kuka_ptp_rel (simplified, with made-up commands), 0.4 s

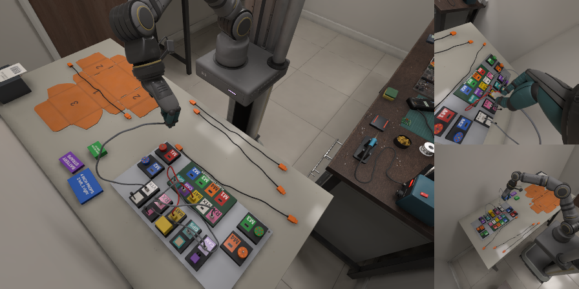R joints 11 38 42 65 0 64 -64, 548 196 274, 8 -12 -99, 15 98 -11, 1, tips 16 29 105, 13 49 106, 6 38 53. Torso joints 578. Base. Camera 748 511 696, -45 -36 -82, -67 74 5

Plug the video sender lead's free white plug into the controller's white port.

PTP_REL {A1 -14.96, A2 -0.91, A3 -9.10, A4 7.16, A5 -13.99, A6 -27.13, A7 10.02}
GRIP(0.0)
SET_thumb({thumb_x 1.1, thumb_y 1.7, thumb_z -0.6})
SET_index({index_x 0.7, index_y -2.1, index_z -1.0})
